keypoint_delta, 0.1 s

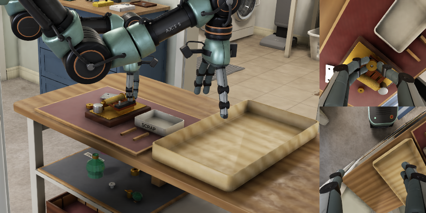R 139 436 1148, -1 100 0, -26 -1 97, 126, tips 0 -75 146, 12 74 147, -12 74 147. L -69 614 1619, 0 100 0, -8 0 -100, 16, tips 0 17 145, 12 -15 146, -12 -18 147. Base. Camera 693, 1 37 93, 100 -4 0

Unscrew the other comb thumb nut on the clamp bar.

R499500500 L498499501512501516489500483t500489495i500508497m500512496 B500500500
